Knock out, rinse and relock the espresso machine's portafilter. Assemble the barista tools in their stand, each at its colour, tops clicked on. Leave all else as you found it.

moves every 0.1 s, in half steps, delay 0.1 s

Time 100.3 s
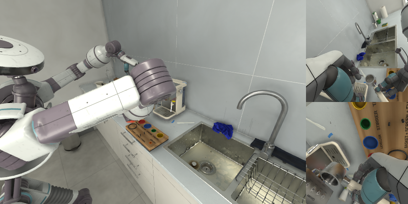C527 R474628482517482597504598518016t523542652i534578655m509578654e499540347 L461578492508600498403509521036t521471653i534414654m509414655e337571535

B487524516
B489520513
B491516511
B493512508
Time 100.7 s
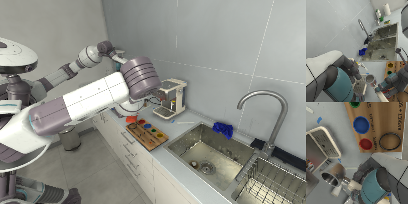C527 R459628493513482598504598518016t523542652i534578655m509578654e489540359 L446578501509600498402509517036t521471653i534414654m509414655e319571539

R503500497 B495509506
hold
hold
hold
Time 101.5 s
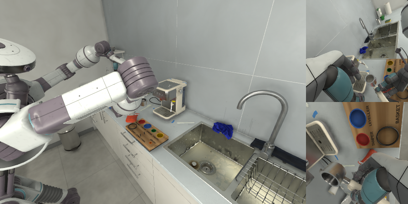C527 R455628495512482598503598518016t523542652i534578655m509578654e486540364 L442578504508600499402508515036t521471653i534414654m509414655e312571540

R578544489491498497500e534570432 L537554538494516481500e489552502
R607562484489498496500e536584421 L552576550491518476500e493578502
R605556490491496495500 L557576549491518476500e498578499
R592544503494498494500 L552570552491520476500e501566496
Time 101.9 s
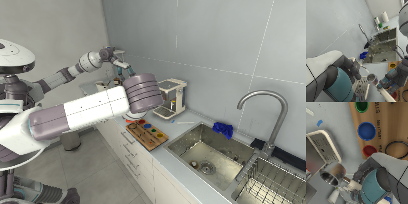C527 R470637493510488599505599512016t523542652i534578656m509578654e491551354 L450588511520598493405521524036t521471653i534414654m509414655e310579541

R576536518494500494500 L546572550491520476500
R561524538494502492500 L544570551492518474500
R555516555497506490500t505543479m498479490 L547572553492518474500
R546510563500508489500 L550574551491518476500
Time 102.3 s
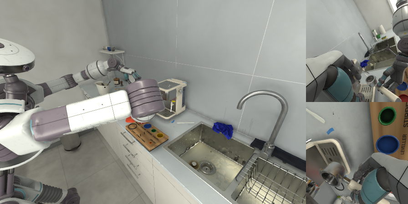C527 R485644498509491599509599508016t523542652i534578656m509578654e492555353 L460602521535592484415538535036t521471653i534414654m509414655e312593540

R538506562501508492500 L549570547493518478500
R529502557500510494500 L532544528496510486500
R523498550501512496500 L512514508500504494500
R518494545501512498500
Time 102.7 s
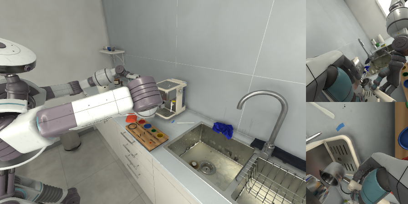C527 R494646510514490598514599508016t523542652i534578656m509578654e490557366 L469614528544587476424550541036t521471653i534414654m509414655e320607536

R515496541501514498500e485502548
R516496544501514498500i495472488e487508544
R515502543500512500500e487510542
R511500529500508500500e492504529 Le497496503
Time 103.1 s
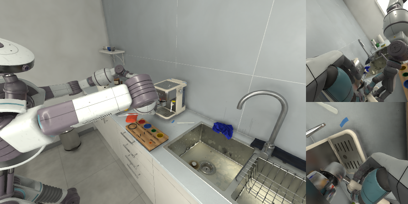C527 R498645519523489597516598507016t523542652i534579655m509578654e487558376 L468613528544587476424550542036t521471653i534414654m509414655e320607536

Re496500511 L500500500
hold
hold
hold
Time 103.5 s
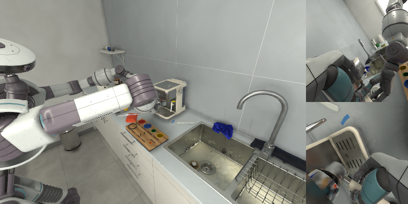C527 R499645522525489596515599507016t523541652i533579655m509577654e486558379 L469613528544587476424550542036t521471653i534414654m509414655e320606537

hold
L501502503
R500502500 L502502501
hold
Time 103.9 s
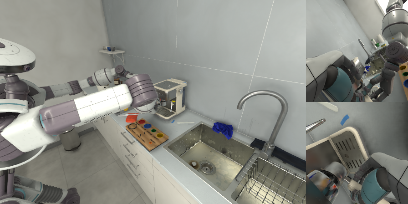C527 R499646522525489596515599507016t523541652i533579655m509577654e486558379 L469613528544587476424550542036t521471653i534414654m509414655e320606537

hold
hold
hold
R502492501496502494500t504543480e496488505
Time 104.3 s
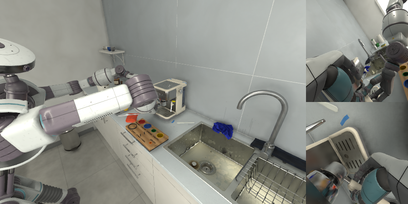C527 R499646521525489596515599507016t523541652i533579655m509577654e486559379 L469613528544587476424550542036t521471653i534414654m509414655e320606537

R503484499494502492500e493478508
R503478499494502492500e494478504
R503478499496500492500e499488497
R500482500498500493500e502498494
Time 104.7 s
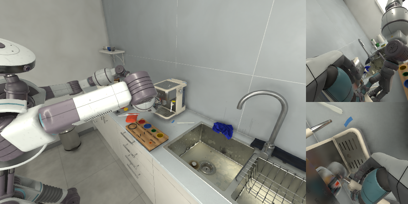C527 R499643521526491596520598503016t522542652i533579655m509577654e485556380 L469613528544587476424550542036t521471653i534414654m509414655e320606537

R500482500500500494500e503498492 L500500500
R502480501500500494500e503498492
R502478501500500494500e503500492
R498480499500500494500e503502492
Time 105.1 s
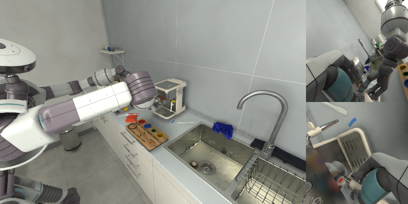C527 R500640521525491596523597503016t523542652i533580656m509577654e485555379 L469614528544587476424550542036t521471653i534414654m509414655e320607537

R498482499500500494500e503502492
R501488498t501542480i497469488m499481491e502500494
Re501498498
hold
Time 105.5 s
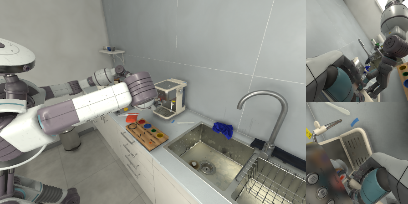C527 R499637521525491596525597502016t527542653i534581656m510576654e486555377 L469614528544587476424550542036t521471653i534414654m509414655e320606536

hold
R505494493499494496500t497542480m497482492 L506502494
R506494487499486496500 L512508489
R507494486502482494500 L517514487
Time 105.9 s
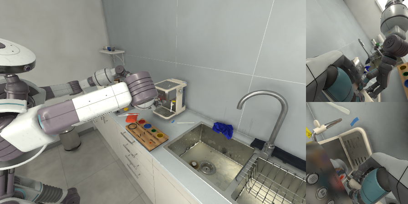C527 R499637521522492597524597503016t527542653i536580656m509575654e486555377 L470614528544587476424550542036t521471653i534414654m509414655e320607537

R508496484502480494500 L517514487
R508496484500480494500 L517514489
R508492484499482496500t496543479 L514512490
R509494486501482496500 L515512488
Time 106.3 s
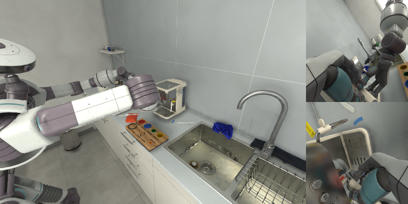C527 R499637518509492599524597506016t527541653i536580656m508575654e488556370 L473617526544587476424550542036t521471653i534414654m509414655e323608536

R510494484502480494500 L515512488
R512496485502480494500 L517512487
R512494485502480494500 L517510489
R511494487502480494500 L517512489
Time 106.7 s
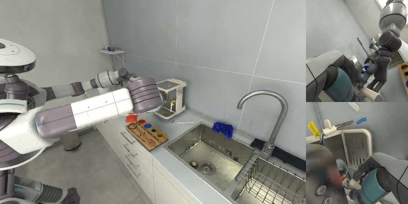C527 R499638516496492600522597509016t527542653i536580656m508575654e490557365 L476619523544587476424550542036t521471653i534414654m509414655e326609535

R509494486501482496500t495543479m500483491 L514510490
R508494490 L509508493
R506494496502496494500 L503502497
Rt494543479m498484492
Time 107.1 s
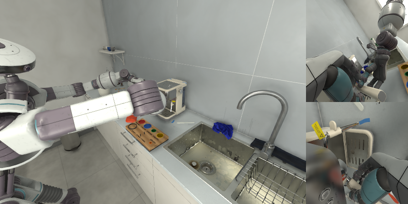C527 R500638514486492599521597511016t527541653i536580656m510575654e491559361 L479621522544587476424550542036t521471653i534414654m509414655e328611534

hold
hold
hold
R505494498504500495500 L501498498
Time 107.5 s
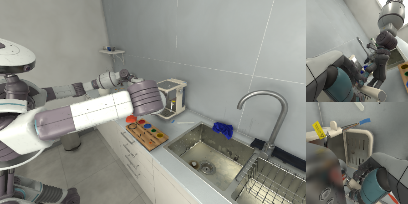C527 R500638514485492599522597511016t527541653i536580656m510575654e491559361 L479621522544587476424550542036t521471653i534414654m509414655e328611534

L499498497
Rt493543479
hold
L501498498
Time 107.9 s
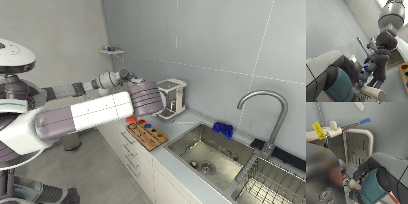C527 R500638514485492599521597511016t527541653i536580656m510575654e491559360 L479621522544587476424550542036t521471653i534414654m509414655e328611534

hold
R504494499503500497500t495523492i497484496m499492497 L503502497e499494502
Rt500501500i500499500m500499500 L503510497
R508496484t500499500i500501500m500501500 L506516496
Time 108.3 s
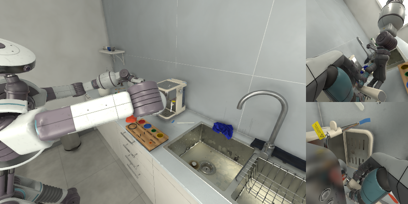C527 R500637514485491599521597512017t527541653i536580656m510576654e491559360 L479621522544587476424550542036t521471653i534414654m509414655e328610534

R513498458 L506518494
R522494436500498500500t499500499i500500499m500501499 L508518494
R533482425500494506500t500500499i500499499 L508516494
R545464425498490512500t499495500i500503500m500505500 L508514494
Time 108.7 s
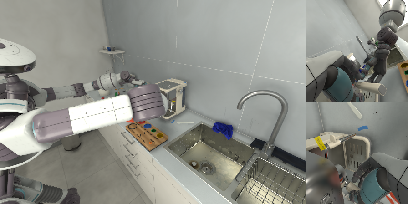C527 R503636505484491598521597512020t527540653i536582656m510577654e492559353 L481625521544587476424550542036t521471653i534414654m509414655e329612534

R557454427496488518500t497492501i499505500m500508501 L506516496
R567442430495484521500t496491501m499508501e492452449 L506518496
R569440431494484523500i498502499e493464453 L508518496
R570438446495486520500t497497500e497490459 L508518494
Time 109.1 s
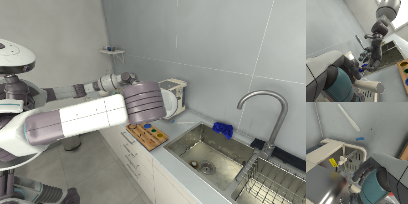C527 R514627490477491597507599511034t524531653i535587655m509585655e492553340 L482629520544587476424550542036t521471653i534414654m509414655e330614533

R573438466497488516500e503516473 L508514494
R579442494497492509500e506524506 L506518494
R583438523499496504500e501506539 L508512496
R571442540 L506510496
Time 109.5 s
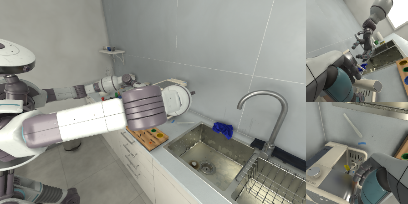C527 R529614484471491595497600509036t522530653i534587655m509586655e492553335 L483632518544587476424550542036t521471653i534414654m509414655e331615532

R549456541 L501510492
R524470536 L501502485
R498484529 L501498479
R488496517 L502500477
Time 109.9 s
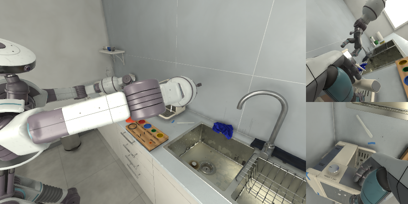C527 R538606492471491595497600509036t522530653i534587655m509586655e492552346 L484634517544587476424550542036t521471653i534414654m509414655e332616532

R491500507i500499500 L502500477
L503500473
L504500470
Rm500501500 L504500470e502494501
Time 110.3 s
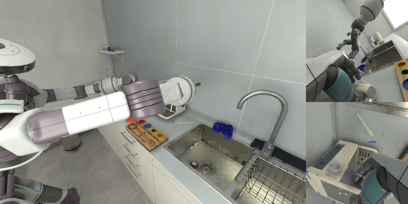C527 R537606493471491595497600509036t521530653i534586655m509586654e492552347 L485634511544587476424550542036t520471653i534414654m509414655e332616532

L507500468t502499500e504492501
L509498469
Rm500501501 L511500470
L510500472t504497500
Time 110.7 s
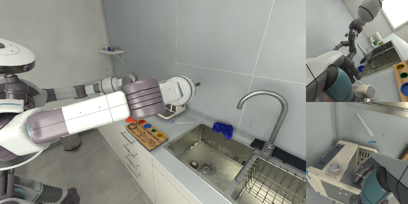C527 R537606493471491595497600509036t521530653i534586655m509586654e492552347 L486633506544587477424550542038t519473653i534414654m509414655e333615532

Rm500502501 L512500472
L512500472t505495499
L511502474
Rm500502502 L510502476t506493499
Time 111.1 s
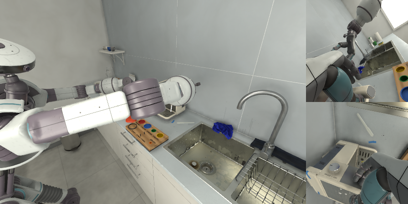C527 R537606493471491595497600509036t521530653i534586655m509586654e492552347 L488633501544587477424550542039t519474653i534414654m509414655e334615532

L509502480
L508500482t507493500
Rm500503501 L508500484t507493500
Rm500503501 L507500486t507493500
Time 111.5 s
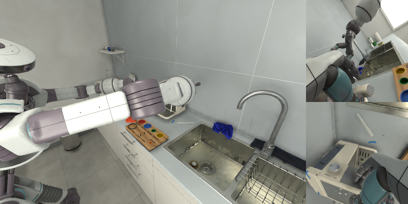C527 R537606493471491595497600509036t521530653i534586655m509585654e492552347 L489633498544587477424550542037t519472653i534414654m509414655e336615531

Lt507493499
Lt507494499
Rm500503502 Lt507494499
hold
